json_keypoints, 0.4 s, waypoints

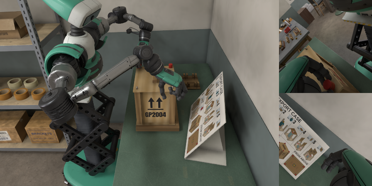R 487 -334 375, 0 0 -100, 100 0 0, 40, tips 15 19 124, 24 74 125, 6 74 125, -10 40 66, -21 40 59. L 325 110 281, 0 0 -100, 25 97 0, 16, tips 15 -29 125, 24 -62 126, 6 -58 125, -10 -43 56, -22 -42 51. Base. Camera 442 -1067 899, -9 82 -57, 100 7 -6
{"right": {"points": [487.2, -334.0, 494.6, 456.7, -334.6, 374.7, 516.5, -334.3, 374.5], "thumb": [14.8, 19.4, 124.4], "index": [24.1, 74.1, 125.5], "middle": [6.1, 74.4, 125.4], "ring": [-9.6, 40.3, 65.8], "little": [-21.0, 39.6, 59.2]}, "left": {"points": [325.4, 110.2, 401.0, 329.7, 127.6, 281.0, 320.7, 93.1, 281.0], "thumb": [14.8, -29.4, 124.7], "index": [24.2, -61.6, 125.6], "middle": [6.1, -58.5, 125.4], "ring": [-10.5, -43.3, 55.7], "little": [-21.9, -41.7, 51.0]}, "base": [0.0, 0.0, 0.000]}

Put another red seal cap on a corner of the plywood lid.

{"right": {"points": [487.0, -333.9, 494.7, 456.6, -334.6, 374.8, 516.3, -334.3, 374.6], "thumb": [14.7, 19.6, 124.4], "index": [24.1, 74.1, 125.4], "middle": [6.1, 74.4, 125.3], "little": [-20.7, 39.6, 59.2]}, "left": {"points": [325.2, 109.2, 416.2, 330.6, 130.2, 296.3, 319.7, 88.5, 296.2], "thumb": [14.7, -24.9, 124.8], "index": [24.2, -66.6, 125.6], "middle": [6.1, -64.4, 125.3], "ring": [-10.7, -43.7, 55.4], "little": [-21.5, -41.7, 51.0]}}
